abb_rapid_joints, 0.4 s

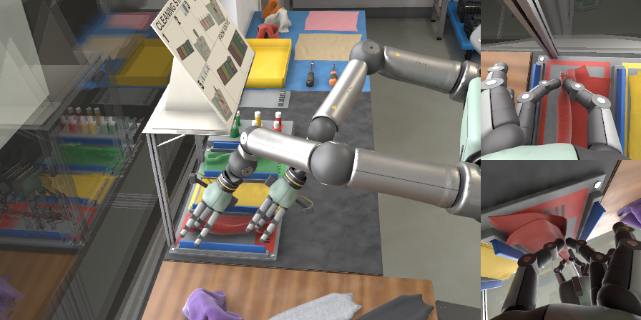R joints 107 0 -115 87 -41 -15 85, 633 168 59, 53 38 -76, -17 92 35, 0, tips 0 -3 143, 23 85 142, 0 14 147, -23 88 141. L joints 104 13 -122 61 -61 -11 -124, 804 217 62, 55 27 -79, 19 -96 -20, 1, tips 0 12 144, 23 -86 141, 0 -7 145, -23 -87 141. Torso joints 604. Base. Camera 257 1256 1097, 29 -76 -58, -95 -31 -7
T_ROB_R: MoveAbsJ [106.7,-0.3,-115.2,87.3,-40.8,-14.9,84.7], vmax, fine, tool0;
T_ROB_R: g_MoveTo 0.0;
T_ROB_R: Set_thumb [0.0,-2.7,143.2];
T_ROB_R: Set_index [23.0,84.6,141.7];
T_ROB_R: Set_middle [0.0,14.2,147.1];
T_ROB_R: Set_ring [-23.0,87.5,140.9];
T_ROB_L: MoveAbsJ [104.1,13.5,-122.1,60.6,-60.9,-10.9,-123.7], vmax, fine, tool0;
T_ROB_L: g_MoveTo 1.2;
T_ROB_L: Set_thumb [0.0,12.0,143.6];
T_ROB_L: Set_index [23.0,-85.8,141.4];
T_ROB_L: Set_middle [0.0,-6.9,144.8];
T_ROB_L: Set_ring [-23.0,-86.7,140.9];
Set_torso [604.4];
Set_base [0.0,0.0,0.0];

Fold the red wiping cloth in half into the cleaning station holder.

T_ROB_R: MoveAbsJ [106.0,-0.8,-115.2,86.9,-40.3,-15.5,84.8], vmax, fine, tool0;
T_ROB_R: Set_thumb [0.0,-0.9,142.6];
T_ROB_R: Set_index [23.0,85.0,141.6];
T_ROB_R: Set_middle [0.0,6.5,144.0];
T_ROB_R: Set_ring [-23.0,92.3,137.2];
T_ROB_L: MoveAbsJ [103.5,12.9,-122.2,59.4,-62.0,-10.9,-125.1], vmax, fine, tool0;
T_ROB_L: g_MoveTo 0.0;
T_ROB_L: Set_thumb [0.0,10.4,142.9];
T_ROB_L: Set_index [23.0,-85.2,141.4];
T_ROB_L: Set_middle [0.0,-5.0,144.0];
T_ROB_L: Set_ring [-23.0,-86.3,140.2];
Set_base [0.1,0.1,0.0];
